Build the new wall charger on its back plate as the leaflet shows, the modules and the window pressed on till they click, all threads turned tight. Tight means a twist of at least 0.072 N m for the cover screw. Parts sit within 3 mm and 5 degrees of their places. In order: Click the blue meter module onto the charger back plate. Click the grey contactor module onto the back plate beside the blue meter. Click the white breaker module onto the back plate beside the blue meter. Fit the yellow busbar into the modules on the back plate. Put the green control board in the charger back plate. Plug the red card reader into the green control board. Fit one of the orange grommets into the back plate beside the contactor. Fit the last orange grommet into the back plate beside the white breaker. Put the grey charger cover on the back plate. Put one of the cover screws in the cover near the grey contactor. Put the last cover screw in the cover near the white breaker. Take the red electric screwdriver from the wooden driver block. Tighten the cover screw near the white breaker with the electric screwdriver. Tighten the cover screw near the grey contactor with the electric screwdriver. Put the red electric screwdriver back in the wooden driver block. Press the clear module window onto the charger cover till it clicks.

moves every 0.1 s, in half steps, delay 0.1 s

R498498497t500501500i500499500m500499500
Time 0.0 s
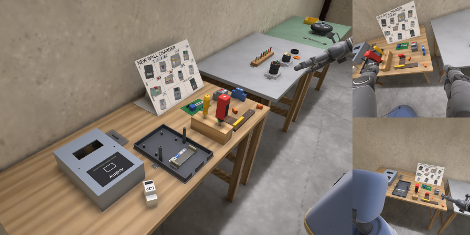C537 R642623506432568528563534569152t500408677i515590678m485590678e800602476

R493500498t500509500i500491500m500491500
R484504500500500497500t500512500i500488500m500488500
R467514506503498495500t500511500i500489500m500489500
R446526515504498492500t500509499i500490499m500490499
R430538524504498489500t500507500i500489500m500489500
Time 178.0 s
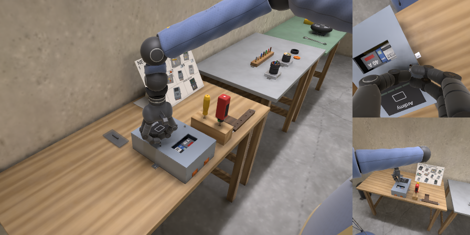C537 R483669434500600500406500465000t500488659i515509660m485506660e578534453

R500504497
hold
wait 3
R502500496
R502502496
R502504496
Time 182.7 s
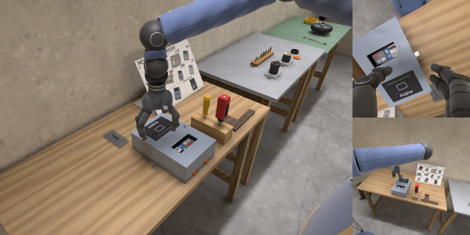C537 R483656434500600500406500465130t500423680i515576681m485577681e581528454

Rt500485496i500514497m500514497
hold
hold
R504486499500506500500t500507500i500492500m500491500
R510474503500514500500t500514500i500489500m500488500
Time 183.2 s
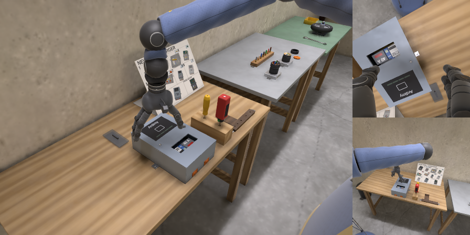C537 R483656434500600500406500466152t500409676i515589678m485590678e581528454

R519454505501528502500i500489500m500489500
R529438508500542500500t500509499i500490499m500490499
R537418512497554500500t500506500i500490500m500489500e555470502
R544406514492560499500t500505500i500489500m500489500e567466501
R546400517483560501500t500505500i500489500m500488500e586472499
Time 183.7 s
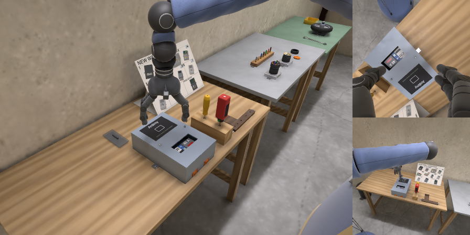C537 R491638437499600498400499505120t500427677i515570678m485569678e594522454

R549396520474558503500t500506500i500489500m500489500e599474496
R550398522466556509500t500507500i500489500m500489500e613466488
R550398522460554514500t500508500i500489500m500488500e630476481
R550400519459552519500t500509500i500489500m500488500e645506475
R552398518460550524500t500509500i500489500m500488500e651528465
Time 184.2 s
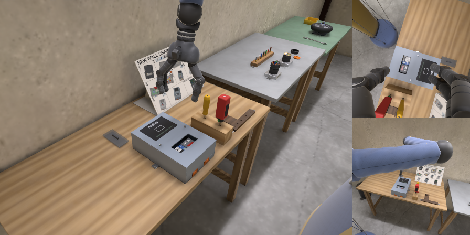C537 R504612443482595473416500553093t500437677i515553678m485552678e626516450

R552412518465548527500t500509500i500489500m500495500
R553424519469546529500t500509500i500495500m500495500
R556438519472544529500t500509500i500495500m500496500
R560458519477540529500t500511500
R565474520481540530500t500506499i500493499m500494499
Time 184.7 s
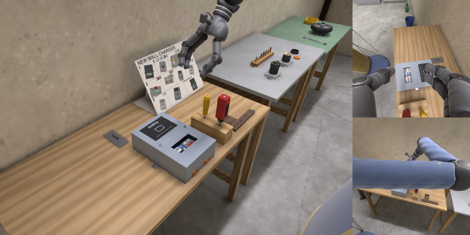C537 R517594448448577464444500583070t500451677i515543678m485543678e664524435

R569496520485544530500t500503500i500499500m500499500
R573516521488546527500t500507499i500495499m500495499
R573538521493552523500t500502500i500502500m500502500
R574560520496560521500e616526388
R572574517500566516500
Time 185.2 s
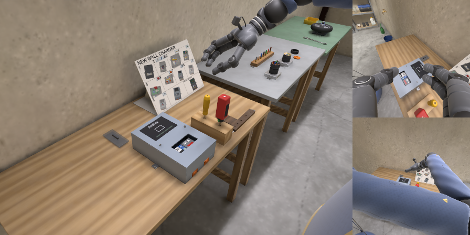C537 R535600455422561488485500599061t500457676i515541678m485541678e697531409

R569582517501568512500
R566586516503570510500
R565590518503570510500e546520433
R562586515505566509500e530520454
R556582512506560508500e513524477
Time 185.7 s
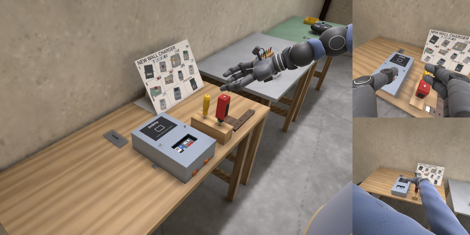C537 R550619461422554532538500593064t500456676i515542678m485543678e711534392

R547576511505550506500
R532562508504536502500e486506521
R519544505503520500500e479488532
R507528499502510499500e481482530
R503512498e486490518
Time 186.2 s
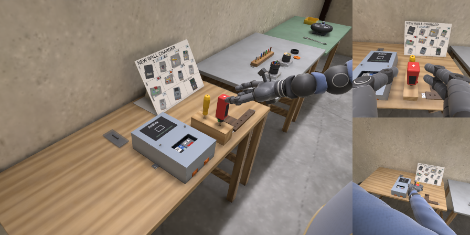C537 R560635465435550557566500575064t500456676i515542678m485543678e709535395

Re493498508
R499498496
R499498496
hold
hold
hold
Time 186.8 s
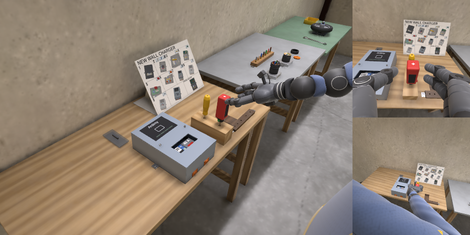C537 R560636464435550557566500575064t500456676i515542678m485543678e708535396

R498498497
hold
hold
R502498499
R501502502500498500500
R499510506500496500500e488488517
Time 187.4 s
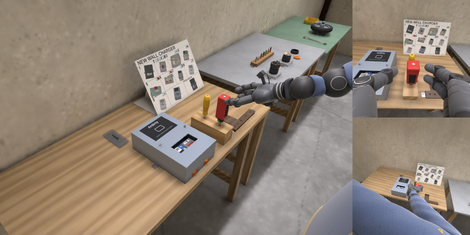C537 R560637465435550557566500575064t500456676i515542678m485543678e708535396

R496520514500496500500e474480535
R490528520500496500500e461478551
R482532522e453482557
R479534519e451492557
R478530515e451494554
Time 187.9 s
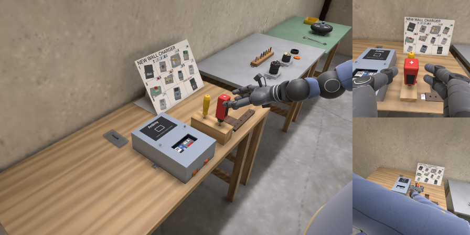C537 R557644469433551555564500577064t500456676i515542678m485543678e698530409

R483528511e454498549
R486522508e464500536
R488516507e473504527
R492508503e481504518
R497504500
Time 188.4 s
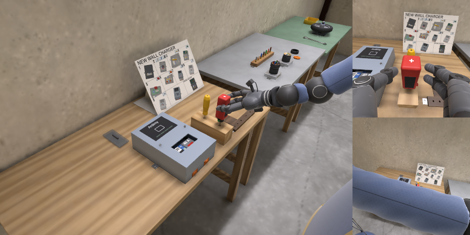C537 R553651473433550555564500577064t500456676i515542678m485543678e690530417

hold
R499498498
hold
hold
Rt500504500i500496500m500496500
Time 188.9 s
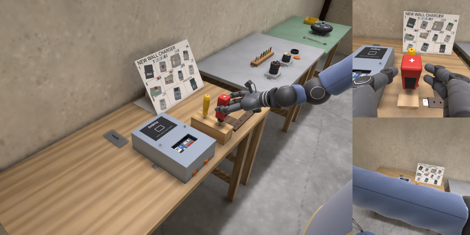C537 R552651473434550555564500577064t500456676i515542678m485543678e689531418

Rt500512500i500488500m500488500
hold
Rt500512500i500488500m500488500
Rt500510500i500489500m500489500
Rt500506498i500496499m500496499
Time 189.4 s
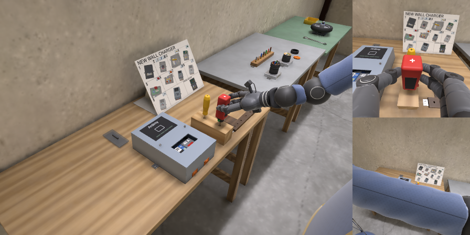C537 R552651473434550555564500577039t500468677i515530678m485530678e689531418

Rt500518493i500487495m500488496
Rt500530486i500478491m500479492
Rt500532486i500476491m500477492
R500492497t500533486i500473491m500474491
R499486496
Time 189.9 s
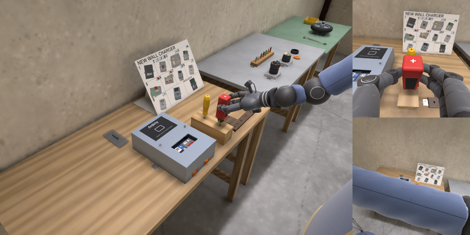C537 R553651473434551555564500577035t500471675i515529678m485529678e689531417

R500474497
R502466496
R502458496
R499450496
R499448496
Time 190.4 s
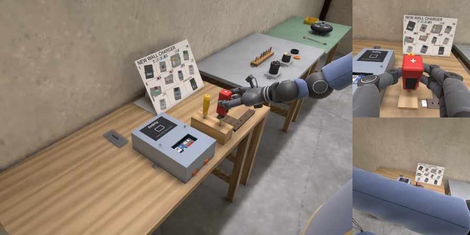C537 R553643473434550555564500577035t500471675i515529678m485529677e694528413

R500448497501498502500
R500444497501494502500
R500436497500490500500
R498422497500482500500e541488452
R493412495500474500500e542490449
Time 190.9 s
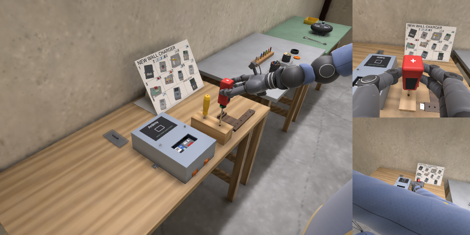C537 R552628473430550550558500581035t500471675i515529678m485529677e702525404

R480416488500468500500e528492465
R461430477500462500500
R439454464500458500500
R420476453500458500500
R404488443500458500500
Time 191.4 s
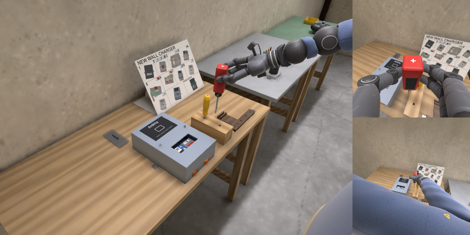C537 R540614465417550525528499596035t500471675i515529678m485529677e702524404

R400494441500458500500
R399496440500458500500
R401496438500460500500
R401494438500460500500
R401494438500458500500
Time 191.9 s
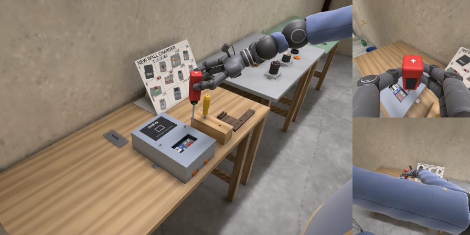C537 R514614450414551493492499600035t500471675i515529678m485529678e684528421

R401496438500458500500
R403500441500460500500
R414510448500462500500e400514564
R430518456500466500500e406512551
R446524466500470500500e415512544
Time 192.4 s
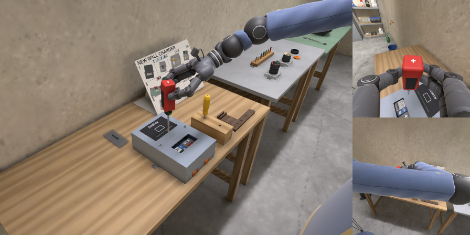C537 R491616436421551465459500591035t500471675i515529678m485529677e660533438

R463530476500478500500t500531487i500472490e434510532
R488526491500490500500e467512516
R499512496
R505506496
R502498496
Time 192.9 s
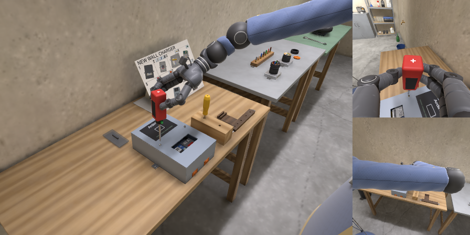C537 R486622433426550456449500586035t500471675i515529678m485529677e651535442

hold
hold
R500500497
R502504499503500500500
R502508499
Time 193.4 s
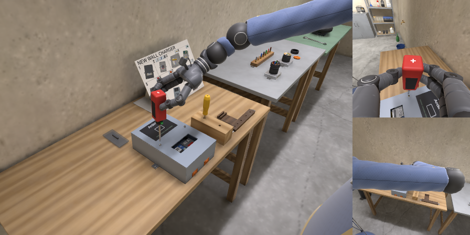C537 R486623433426551457449499586035t500471675i515529678m485529677e651535442

R503512498503500500500
R503512498
R500512497
R500510497
R500510497
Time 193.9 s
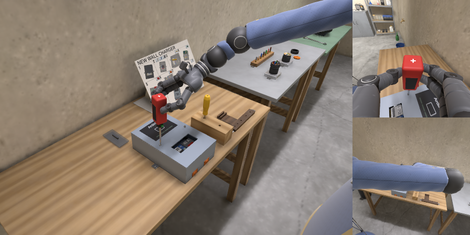C537 R486628434426551457449498586035t500471675i515529678m485529677e650536442

R500508497
R500508497
R502510496
R503512498
hold
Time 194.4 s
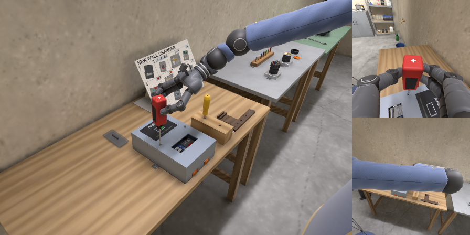C537 R486628434425551457449498586035t500471675i515529678m485529677e649537443

hold
hold
hold
R502512496
hold
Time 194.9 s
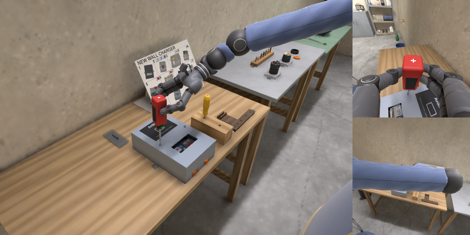C537 R486629434425550457449498586035t500471675i515529678m485529677e649537443

hold
Rt500532486i500473491m500475491
hold
hold
R502512496
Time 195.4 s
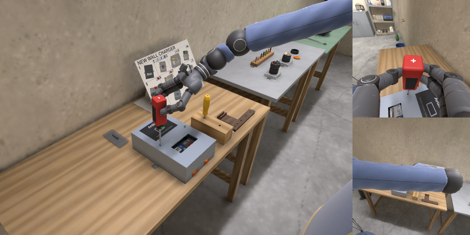C537 R486629434425550457449498586035t500472675i515529678m485529677e649537443

hold
hold
hold
hold
hold
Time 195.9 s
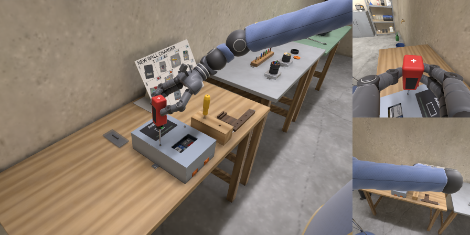C537 R486629434425550457449498586035t500472675i515529678m485529677e649537443

hold
R503510495
hold
hold
R502510496
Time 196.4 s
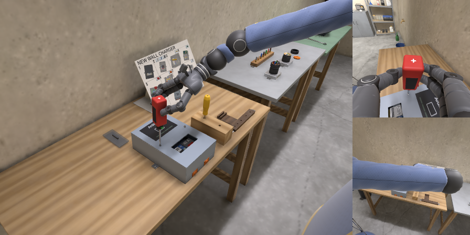C537 R486629434425550457449498586035t500472675i515529678m485529677e649537443

hold
R502510496
hold
Rt500530488i500472490m500472490
hold
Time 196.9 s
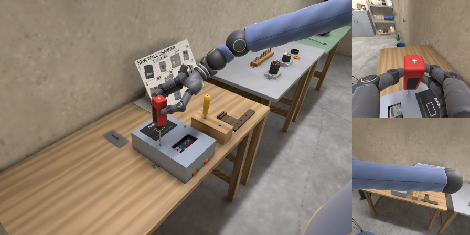C537 R487629434426550456448497585035t500473674i515531678m485531678e649537443

R502512496
hold
hold
hold
hold
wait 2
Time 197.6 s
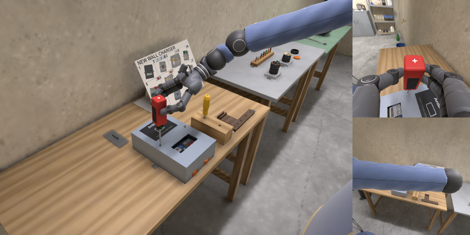C537 R486629434425550456448498586035t500473674i515531678m485531678e649537443

hold
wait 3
R502506493
R502500493
R502486493
R503472495
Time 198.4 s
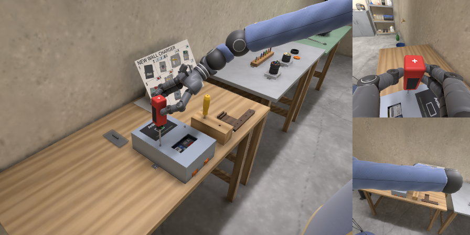C537 R486629434426551457449498586035t500473674i515531678m485531678e649537443

R510460503
R517450515501504502500
R533448532502506503500
R553464548503508500500
R556492555501508502500e533490487
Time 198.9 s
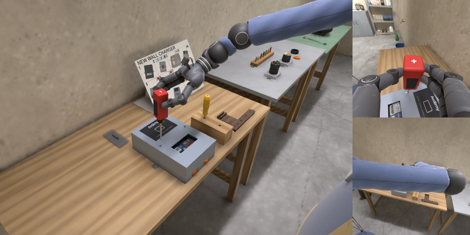C537 R491622439425551459451497587035t500472675i515530678m485530678e657534439

R553500568500508500500
R552500569502508499500
R554500565503506500500
R552496553503506500500
R546498543503506500500
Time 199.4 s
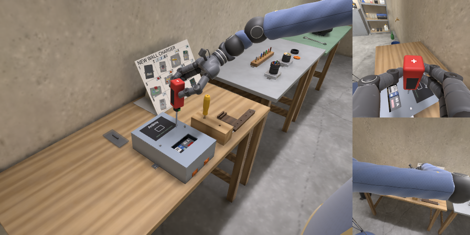C537 R505623456422551464456496590035t500472675i515530678m485530678e666532435

R530498525
R514498514
R504498505
R500496500
R500496497
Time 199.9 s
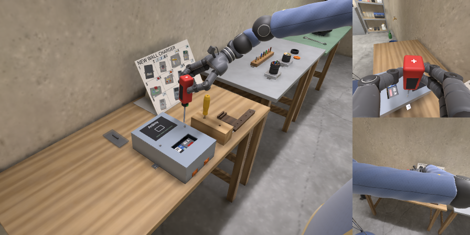C537 R511623462421552466458495591035t500472675i515530678m485530678e668532433

hold
hold
hold
hold
R501494494
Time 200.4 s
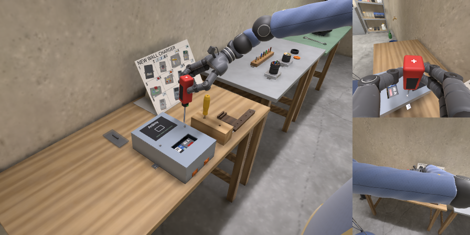C537 R511623462421552466458495591035t500472675i515530678m485530678e668532433

Rm500473491
hold
hold
R502498499
R503502500499500498500
R503508500
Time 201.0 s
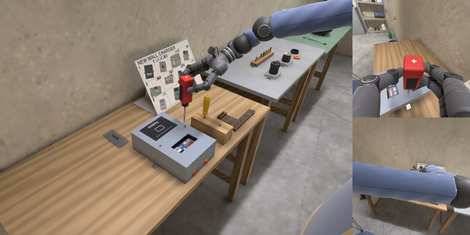C537 R511624462422552466458495591035t500473675i515530678m485530678e668532433

R503510500497500500500
R503512498
R503510498
R500510497
R500508497
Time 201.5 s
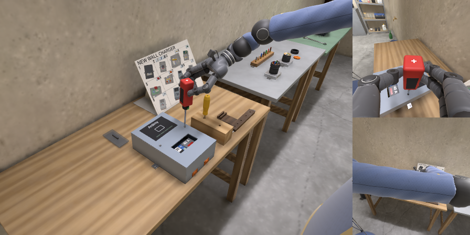C537 R512627463422552465458497591035t500473675i515530678m485530678e666533434

R500508497
R502508496
R502510496
R500512497
hold
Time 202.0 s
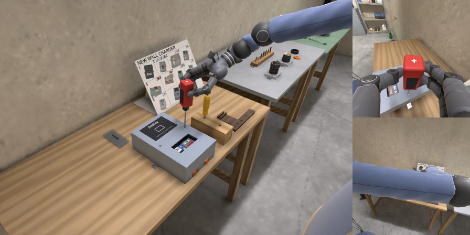C537 R512628463421551466458496591035t500473675i515530678m485530678e666533434

R499512496500502497500
hold
hold
hold
hold
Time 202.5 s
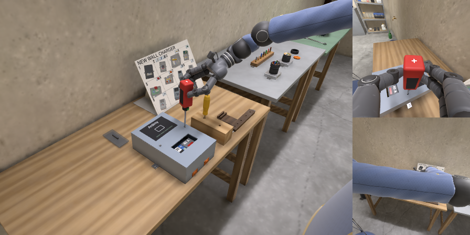C537 R512628463421552466459497591035t500473675i515530678m485530678e666533435

hold
hold
R501510494
hold
R501510494
